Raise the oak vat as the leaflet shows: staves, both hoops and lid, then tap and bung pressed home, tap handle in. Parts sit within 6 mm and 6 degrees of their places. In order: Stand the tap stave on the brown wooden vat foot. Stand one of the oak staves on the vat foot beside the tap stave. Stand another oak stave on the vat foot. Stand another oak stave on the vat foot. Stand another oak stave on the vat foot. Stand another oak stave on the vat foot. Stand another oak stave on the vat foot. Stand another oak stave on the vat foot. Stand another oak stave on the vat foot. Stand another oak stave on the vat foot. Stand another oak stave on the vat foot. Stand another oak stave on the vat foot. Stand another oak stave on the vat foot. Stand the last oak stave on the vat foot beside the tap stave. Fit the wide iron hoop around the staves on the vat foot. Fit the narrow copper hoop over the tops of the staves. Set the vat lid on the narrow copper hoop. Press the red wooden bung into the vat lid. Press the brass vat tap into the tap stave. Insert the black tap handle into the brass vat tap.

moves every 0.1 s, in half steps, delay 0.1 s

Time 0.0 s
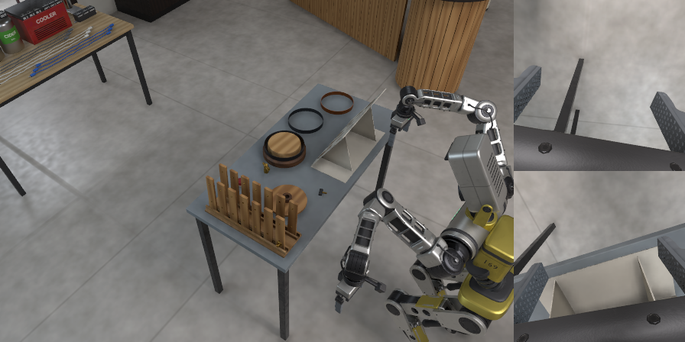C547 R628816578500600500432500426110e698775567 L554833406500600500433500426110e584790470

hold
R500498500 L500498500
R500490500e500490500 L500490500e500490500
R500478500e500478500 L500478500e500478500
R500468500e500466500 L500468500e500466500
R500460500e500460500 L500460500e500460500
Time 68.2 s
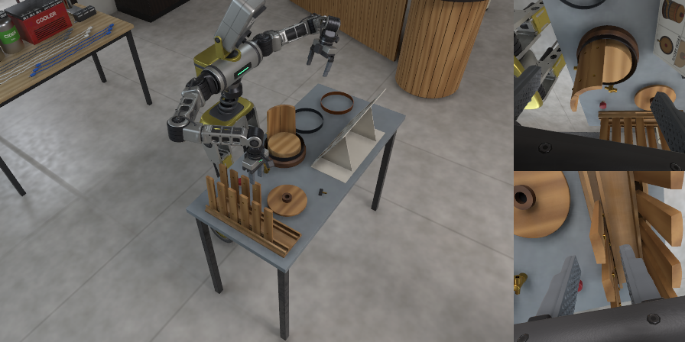C547 R477821530496600495441494419041e408762543 L548786666471594481555500417110e552768739

hold
hold
R500522498498500500497
R499542496
R499550496500500500491
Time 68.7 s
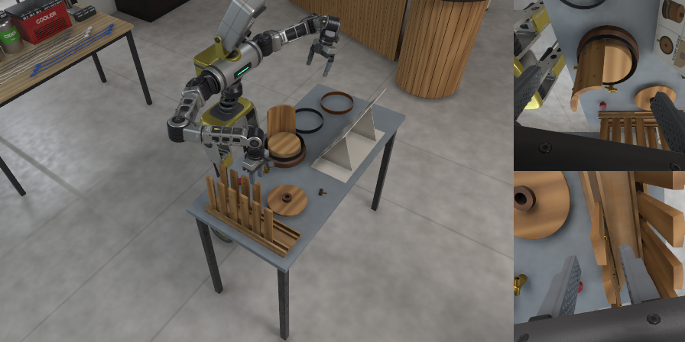C547 R477825529496600494441493419038e408764543 L548786666471594481555500417110e552768739

R499544496500500500487
R500528498
R500514500500498500475
hold
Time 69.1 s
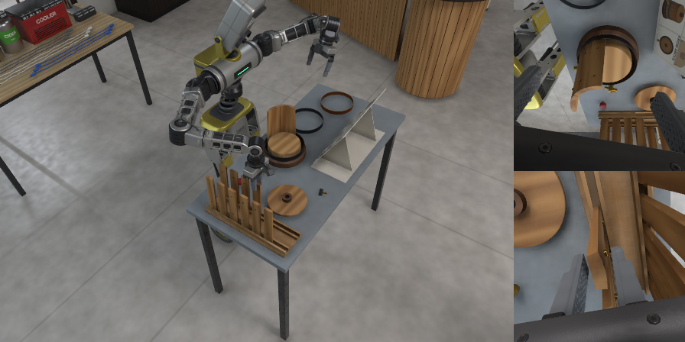C547 R477832529496600494441493419012e409766543 L548786666471594481555500416110e552768739

R500502500500500500500
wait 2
R500492500
R500478502500498500500
R503452507500488500500
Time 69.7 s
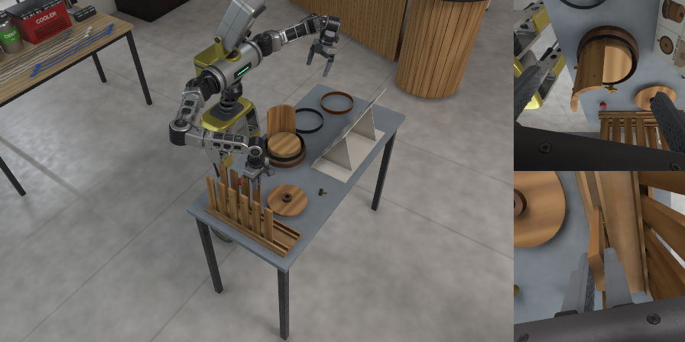C547 R477831529496600494442493419011e409765543 L548786666471594481555500416110e552768739

R509434518500474500500
R526438552500450500500
R544454584500430502500
R553472602500420502500e547476501
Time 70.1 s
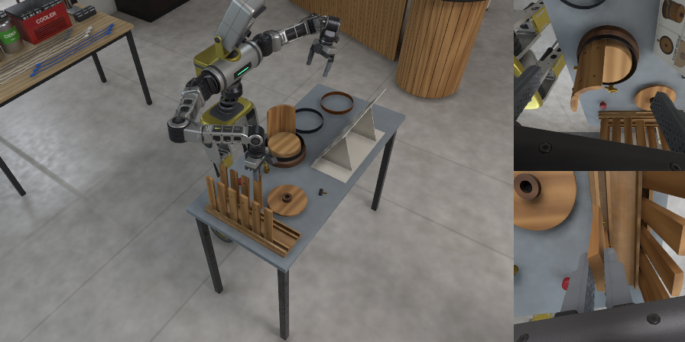C547 R481819536497600493466493406011e412761543 L548786666471594481555500417110e552768739

R554484609502416500500e555478503
R554490609502416500500e562482504
R554494609502418502500
R556494609500418502500
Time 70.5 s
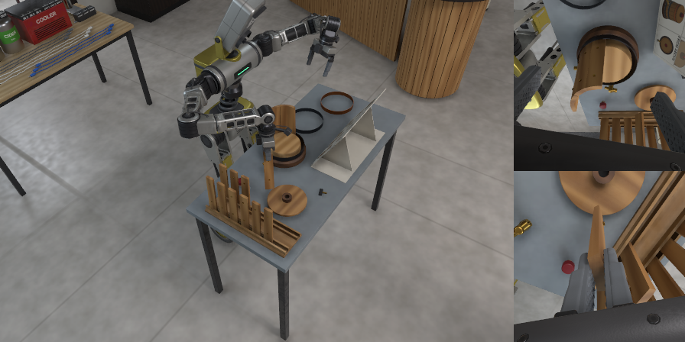C547 R493816559501600493527493404011e425757544 L548786666471594481555500416110e552768739

R556494609502418500500
R554494609502418500500
R554494609502418500500e587490532
R554492609502416502500e590490541
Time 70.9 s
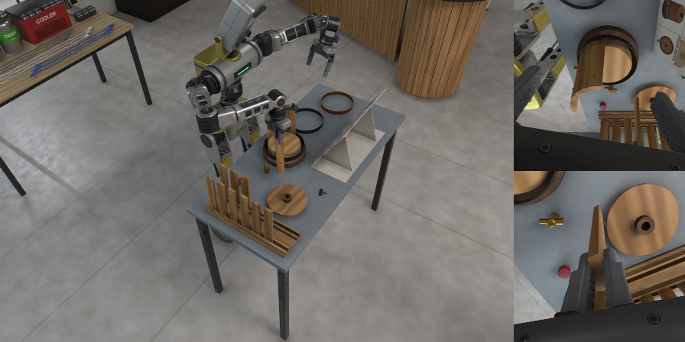C547 R503815580503600494573494432011e439756547 L548786666471594481555500416110e552768739

R554492609502416502500e589494546
R553494611502418500500
R553494611502418500500
R549496612502418502500
